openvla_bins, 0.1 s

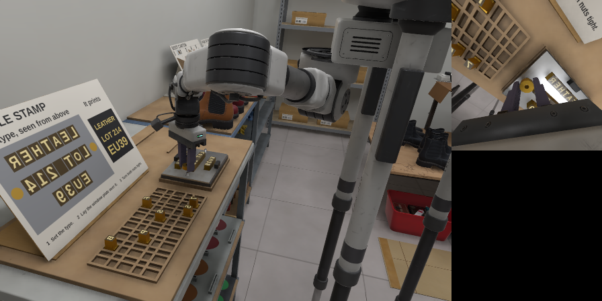R -110 40 927, -5 91 41, -68 -34 65, 27. Base. Camera 502, 6 -91 -42

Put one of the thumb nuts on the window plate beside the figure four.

128 128 128 128 128 128 35 128 128 128
